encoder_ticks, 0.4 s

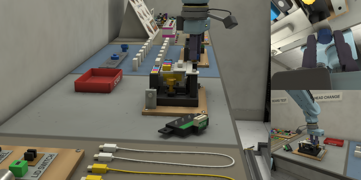R joints 4 2 1 124 -17 63 -5, 397 -17 961, 0 0 -100, -26 -96 0, 27. Torso joints 398. Base. Camera 406 961 1141, 13 -95 -27, -99 -14 -1
2098,2072,2064,3461,1857,2761,1994,27,398,0,0,2048

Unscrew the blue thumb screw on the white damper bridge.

2082,2086,2040,3445,1855,2763,2512,27,398,0,0,2048
